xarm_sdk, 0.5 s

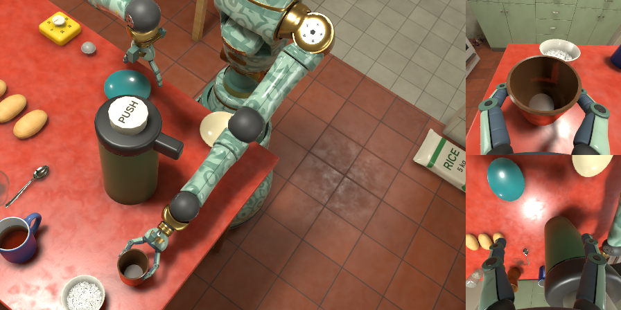R 386 -84 1039, 0 0 -100, 0 100 0, 83, tips 0 -50 96, 0 49 97. L 686 145 823, 92 -8 -38, -9 -100 0, 59, tips 0 36 96, 0 -34 97. Camera 936 370 1918, -49 -17 -85, -56 81 16
right.set_servo_cartesian([386.2, -83.6, 1039.0, -179.9, -0.1, 180.0])
right.set_gripper_position(850)
right.move_thumb(0.0, -49.5, 96.4)
right.move_index(0.0, 49.0, 96.9)
left.set_servo_cartesian([686.4, 145.4, 822.8, -179.7, -67.8, -5.3])
left.set_gripper_position(604)
left.move_thumb(0.0, 35.8, 96.4)
left.move_index(0.0, -34.3, 96.8)

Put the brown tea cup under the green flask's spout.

right.set_servo_cartesian([386.1, -84.1, 1038.9, -179.9, 0.0, 180.0])
left.set_servo_cartesian([669.6, 157.1, 825.7, -179.6, -67.7, -11.2])
left.set_gripper_position(453)
left.move_thumb(0.0, 1.4, 87.6)
left.move_index(0.0, 11.5, 78.1)
